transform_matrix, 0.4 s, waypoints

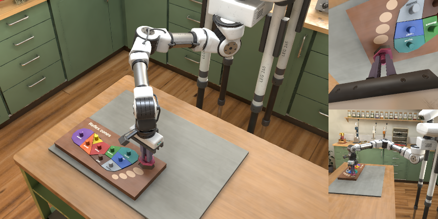R 821 42 78, 0 0 -100, -6 -100 0, 14. Base. Camera 1407 552 1000, -59 -44 -67, -60 80 1
matrix: 0.998 -0.058 0.001 0.821 -0.058 -0.998 0.001 0.042 0.001 -0.002 -1.000 0.078; gripper: 0.014
base: 0.000 0.000 0.000

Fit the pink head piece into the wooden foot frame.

matrix: 0.998 -0.057 0.007 0.823 -0.057 -0.998 0.002 0.043 0.007 -0.002 -1.000 0.069; gripper: 0.000
